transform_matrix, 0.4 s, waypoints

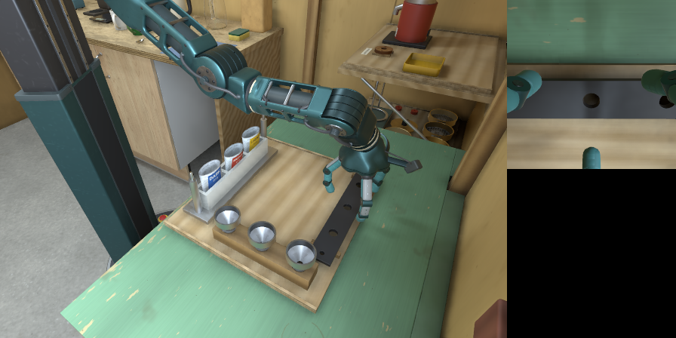R 618 -277 71, 3 -2 -100, -88 -47 -2, 97, tips 0 -57 152, 49 29 153, -49 28 152. Base. Camera 415 -757 560, -4 76 -64, 100 2 -3
matrix: 0.469 -0.882 0.030 0.618 -0.882 -0.470 -0.020 -0.277 0.031 -0.017 -0.999 0.071; gripper: 0.097; thumb: 0.000 -0.057 0.152; index: 0.049 0.029 0.153; middle: -0.049 0.028 0.152
base: 0.000 0.000 0.000

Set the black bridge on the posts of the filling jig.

matrix: 0.469 -0.882 0.029 0.618 -0.882 -0.470 -0.019 -0.277 0.031 -0.016 -0.999 0.037; gripper: 0.072; thumb: 0.000 -0.045 0.152; index: 0.039 0.023 0.153; middle: -0.038 0.022 0.152
